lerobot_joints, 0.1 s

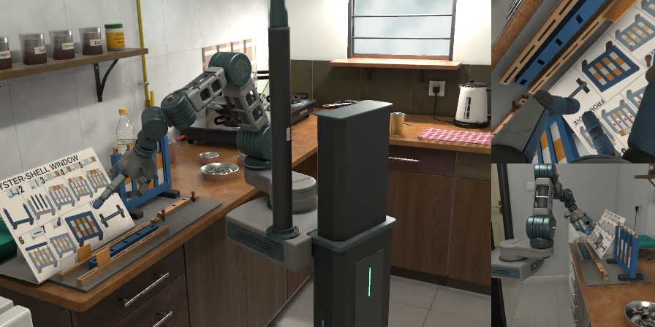R joints 8 -103 19 105 40 41 44, 365 384 992, 48 16 -86, 82 29 50, 14, tips 0 0 152, 126 0 136, 0 32 157, -127 0 135. Torso joints 587. Base. Camera -1015 1099 1548, 73 -62 -30, -66 -75 -4
{"j1.pos": 8.2, "j2.pos": -103.2, "j3.pos": 18.6, "j4.pos": 104.6, "j5.pos": 40.4, "j6.pos": 41.1, "j7.pos": 44.5, "grip.pos": 8, "thumb_x.pos": 0.0, "thumb_y.pos": -0.2, "thumb_z.pos": 152.0, "index_x.pos": 126.2, "index_y.pos": 0.0, "index_z.pos": 135.5, "middle_x.pos": 0.0, "middle_y.pos": 32.3, "middle_z.pos": 157.4, "ring_x.pos": -126.6, "ring_y.pos": 0.0, "ring_z.pos": 135.3, "t1.pos": 586.9, "forward.pos": 0.0, "left.pos": 0.0, "turn_left.pos": 0.0}

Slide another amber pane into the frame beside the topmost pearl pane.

{"j1.pos": 4.2, "j2.pos": -103.9, "j3.pos": 26.4, "j4.pos": 98.0, "j5.pos": 41.6, "j6.pos": 41.8, "j7.pos": 48.2, "grip.pos": 9, "thumb_x.pos": 0.0, "thumb_y.pos": 0.0, "thumb_z.pos": 151.9, "index_x.pos": 125.7, "index_y.pos": 0.0, "index_z.pos": 136.1, "middle_x.pos": 0.0, "middle_y.pos": 32.1, "middle_z.pos": 156.8, "ring_x.pos": -126.6, "ring_y.pos": 0.0, "ring_z.pos": 135.3, "t1.pos": 587.5, "forward.pos": 0.0, "left.pos": 0.0, "turn_left.pos": 0.0}
